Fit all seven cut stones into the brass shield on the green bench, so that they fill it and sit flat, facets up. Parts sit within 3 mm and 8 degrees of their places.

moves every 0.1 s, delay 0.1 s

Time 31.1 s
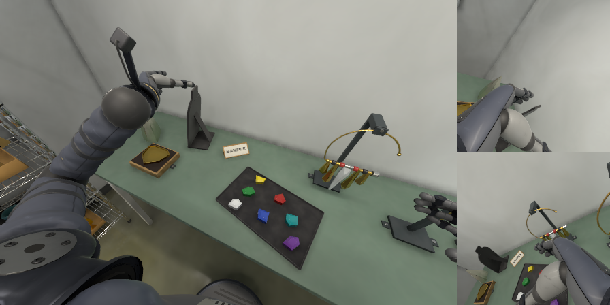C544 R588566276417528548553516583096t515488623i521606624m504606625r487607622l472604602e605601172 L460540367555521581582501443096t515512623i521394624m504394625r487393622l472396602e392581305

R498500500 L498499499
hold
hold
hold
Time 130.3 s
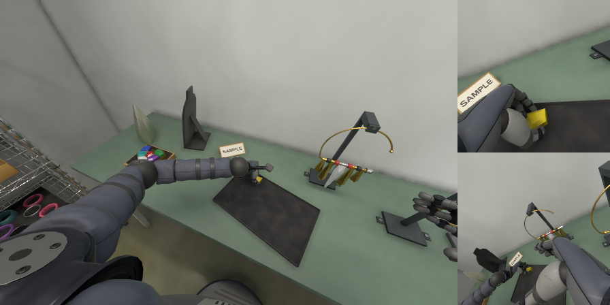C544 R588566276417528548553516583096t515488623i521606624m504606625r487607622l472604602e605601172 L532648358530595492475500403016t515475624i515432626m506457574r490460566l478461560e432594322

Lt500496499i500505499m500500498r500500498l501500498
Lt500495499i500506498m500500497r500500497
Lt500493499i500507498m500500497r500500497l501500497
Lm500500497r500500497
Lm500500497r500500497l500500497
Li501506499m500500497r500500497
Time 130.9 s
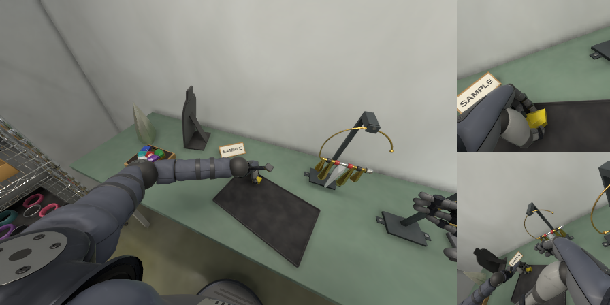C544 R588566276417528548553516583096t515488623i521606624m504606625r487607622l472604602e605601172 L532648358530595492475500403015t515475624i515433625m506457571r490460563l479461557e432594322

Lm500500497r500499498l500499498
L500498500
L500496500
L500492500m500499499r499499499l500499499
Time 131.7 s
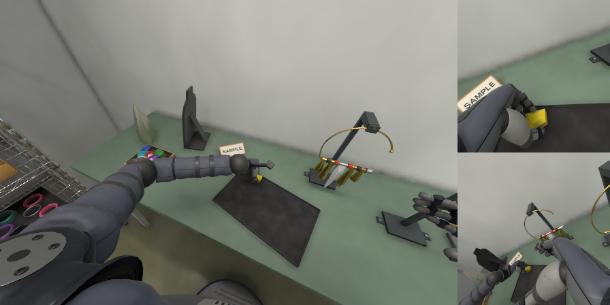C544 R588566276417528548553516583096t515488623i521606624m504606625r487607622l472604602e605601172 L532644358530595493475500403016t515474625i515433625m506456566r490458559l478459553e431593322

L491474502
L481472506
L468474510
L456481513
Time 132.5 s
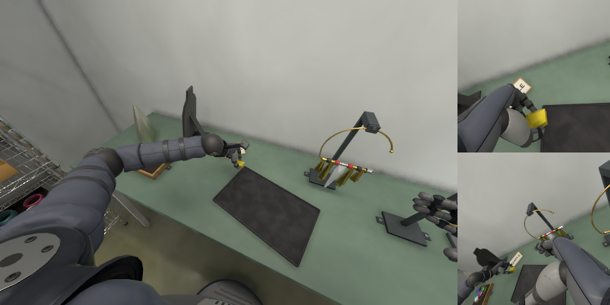C544 R588566276417528548553516583096t515488623i521606624m504606625r487607622l472604602e605601171 L507628365530595493476500403016t515474625i515433625m506456566r490458559l478459553e409580319

L443500517
L443500518
L443500517
L443500517
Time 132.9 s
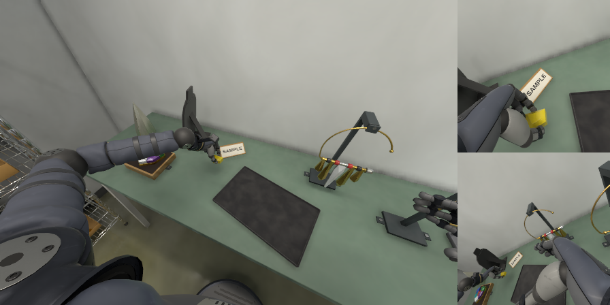C544 R588566276417528548553516583096t515488623i521606624m504606625r487607622l472604602e605601172 L482627372530595492475499403016t515474625i515433625m506456566r490458559l478459553e393573310

L443500517
L443500517
L443500517
L444500517
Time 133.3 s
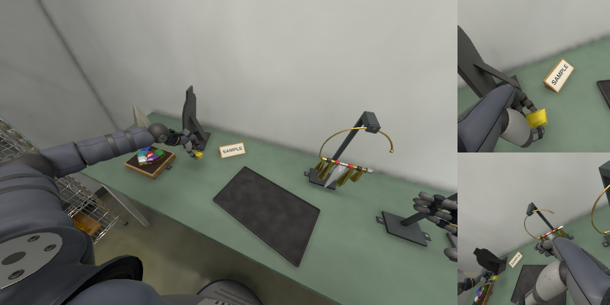C544 R588566276417528548553516583096t515488623i521606624m504606625r487607622l472604602e605601172 L458627379530595492475499403016t515474625i515433625m506456566r490458559l478459553e384568301

L444500517
L443500517e494494493
L443500517e497495497
L444500517
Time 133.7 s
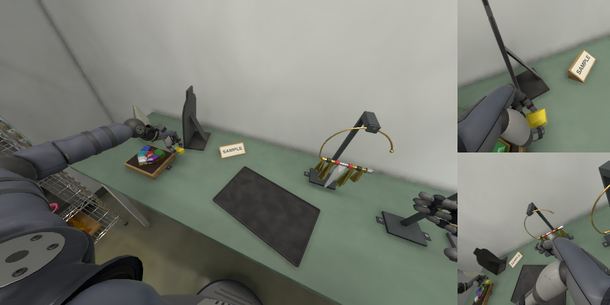C544 R588566276417528548553516583096t515488623i521606624m504606625r487607622l472604602e605601172 L433627387530595492475499403016t515474625i515433625m506456566r490458559l478459553e380565296

L444501517
L447504516
L452506514
L462506511500501501500
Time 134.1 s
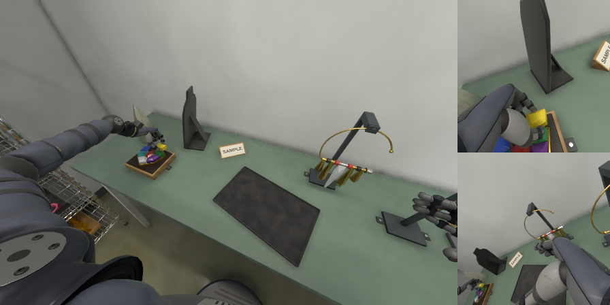C544 R588566276417528548553516583096t515488623i521606624m504606625r487607622l472604602e604601172 L409628394530595491475499403016t515474625i515433625m506456566r490458559l478459553e381567298

L475506507
L488504504
L495501501
hold
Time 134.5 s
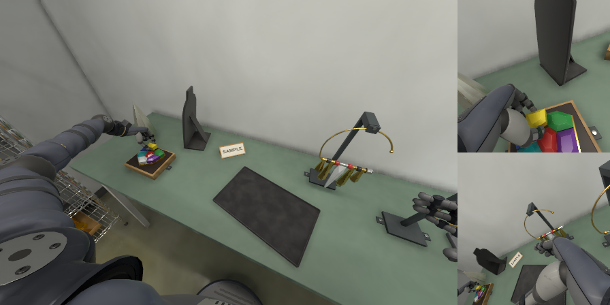C544 R588566276417528548553516583096t515488623i521606624m504606625r487607622l472604602e605601171 L398631397530595491474499403016t515474625i515433625m506456566r490458559l478459553e384570301

hold
hold
L500504500500499500500
L499507500499498500500
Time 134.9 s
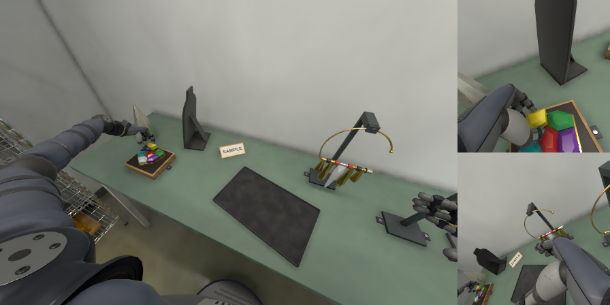C544 R588566276417528548553516583096t515488623i521606624m504606625r487607622l472604602e605601171 L397631397529595491474499403016t515474625i515433625m506456566r490458559l478459553e384570302

L500508500497499500500
L501508501494500501500
L501507504488500503500
L502507507483500505500
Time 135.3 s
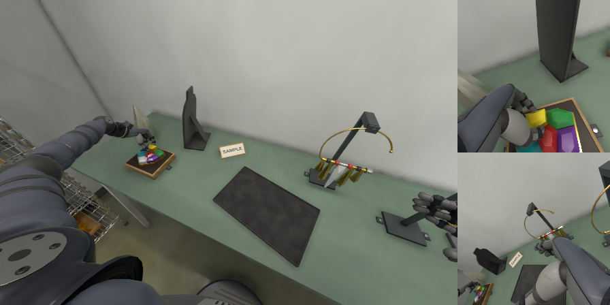C544 R588566276417528548553516583096t515488623i521606624m504606625r487607622l472604602e605601172 L397634397529595487475495403015t515474625i515433625m506456566r490458559l478459553e387571304

L502507507483500505500
L502504505488500504500
L501501501494500502500
L500500499
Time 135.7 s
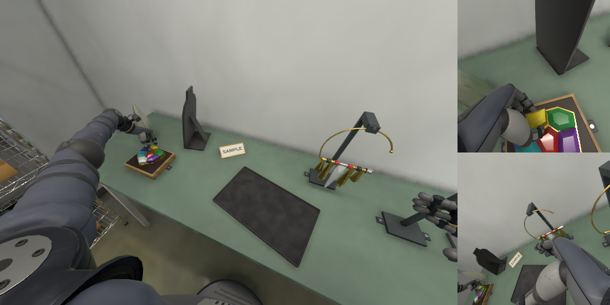C544 R588566276417528548553516583096t515488623i521606624m504606625r487607622l472604602e604601171 L397636398524591467476472407015t515474625i515433626m506456566r490458559l478459553e406571320

hold
hold
hold
hold
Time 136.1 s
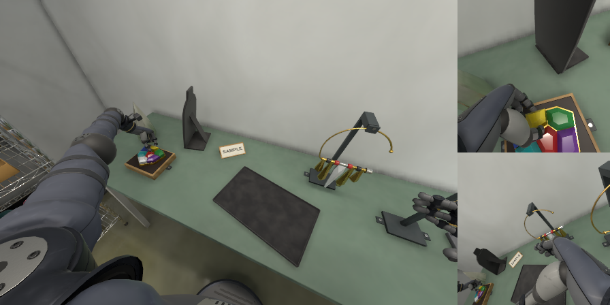C544 R588566276417528548553516583096t515488623i521606624m504606625r487607622l472604602e605601172 L398636398524591465477471407015t515474625i515433626m506456566r490458559l478459553e410570323

Lt500496499i501504499
L500500500t500499500i500501500e497499498
Lt500501500i500499500e497500497
Lt500502500i500498500
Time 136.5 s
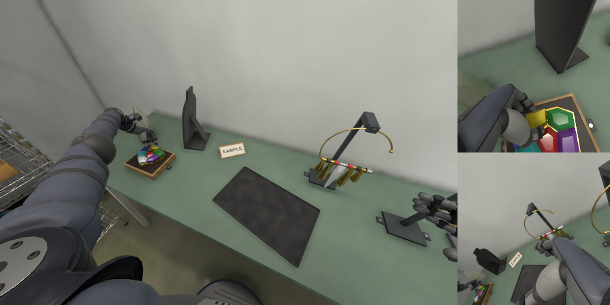C544 R588566276417528548553516583096t515488623i521606624m504606625r487607622l472604602e604601171 L398636398523591465477471407016t515475625i515432626m506456566r490458559l478459553e409570323

L501500500t500504500i500497500
Lt500504500i500497500
Lt500504500
Lt500504500
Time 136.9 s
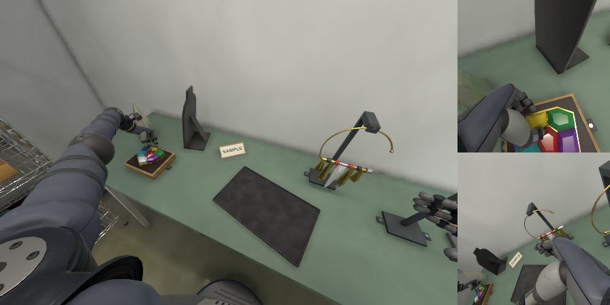C544 R588566276417528548553516583096t515488623i521606624m504606625r487607622l472604602e605601171 L398636398523591465477471407020t515477624i515429626m506456566r490458559l478459553e409570322

hold
Lt500507500i500496500m500500501r500500501l500500501
L499497500t501514500i500491500m500501504r500502503l501502503
L499493500t501515500m500500506r500501505
L499484500t500510500m500500506r500501505l500500503
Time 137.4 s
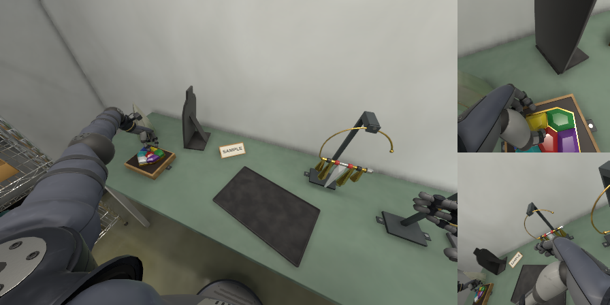C544 R588566276417528548553516583096t515488623i521606624m504606625r487607622l472604602e605601171 L398635398523591465477471407029t515483624i515424626m506456567r490459560l478460555e409570322

L498476499t500499500m500500504r500499503l500500503
L493469500t500495500r500500502l500500502
L487466502500498500500
L480471501500496500500l501500501
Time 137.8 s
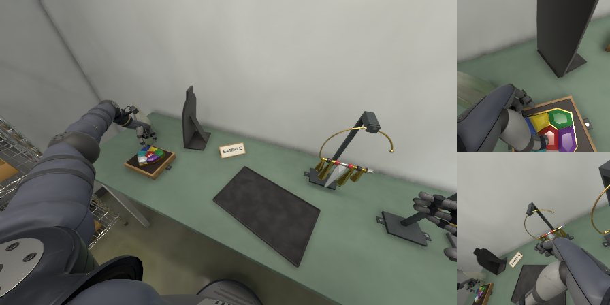C544 R588566276417528548553516583096t515488623i521606624m504606625r487607622l472604602e605601172 L396626399523591466477471407037t516490624i515419626m506456574r490460565l478461559e403566320

L484484499500496500500
L493495498
hold
Lm500500501
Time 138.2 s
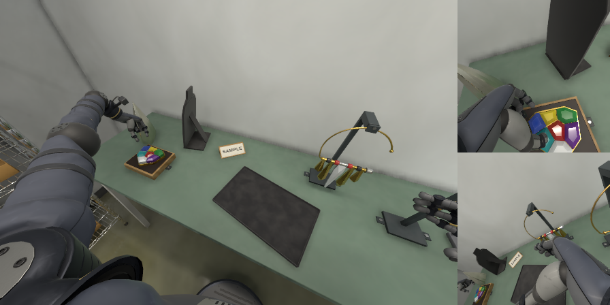C544 R588566276417528548553516583096t515488623i521606624m504606625r487607622l472604602e604601171 L390618398525591467481471406035t516487624i515419626m506456574r490460566l479461559e404561321

hold
hold
hold
hold
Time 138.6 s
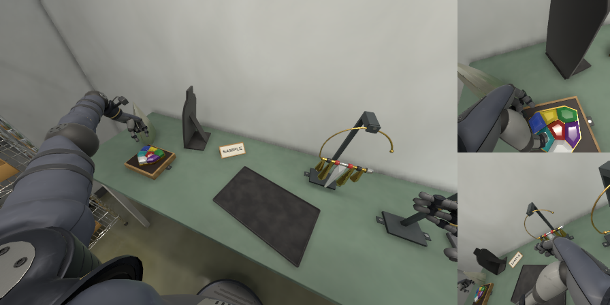C544 R588566276417528548553516583096t515488623i521606624m504606625r487607622l472604602e605601171 L390618398525591467481471406035t515487624i515419626m506456575r490460566l479461559e404561321

hold
hold
hold
hold
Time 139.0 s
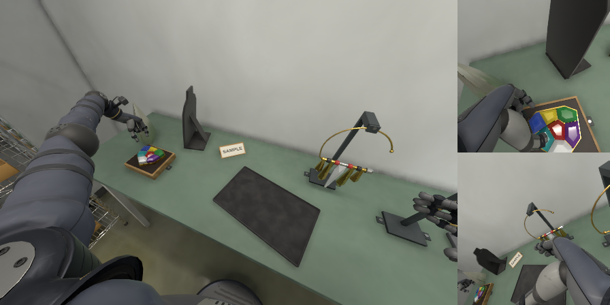C544 R588566276417528548553516583096t515488623i521606624m504606625r487607622l472604602e605601172 L390618398525591467481471406035t515487624i515419626m506456575r490460566l479461559e404561321

hold
hold
hold
hold
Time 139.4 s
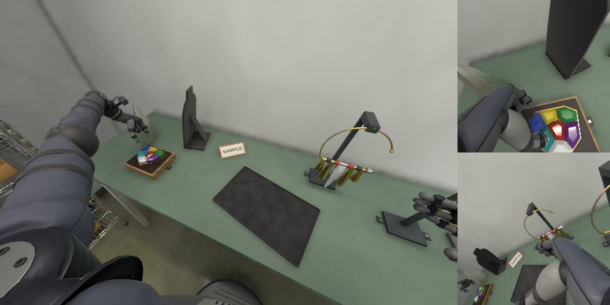C544 R588566276417528548553516583096t515488623i521606624m504606625r487607622l472604602e605601172 L390618398525591467481471406035t515487624i515419626m506456575r490460566l479461559e404561321

hold
hold
hold
hold
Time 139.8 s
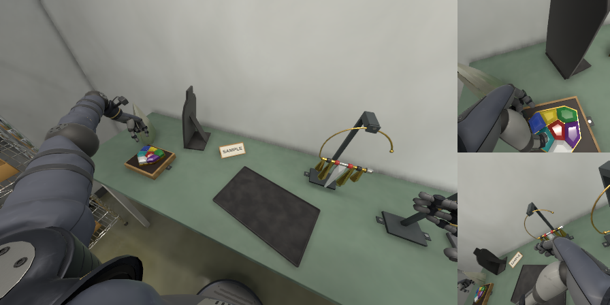C544 R588566276417528548553516583096t515488623i521606624m504606625r487607622l472604602e605601172 L390618398525591467481471406035t515487624i515419626m506456575r490460566l479461559e404561321

done
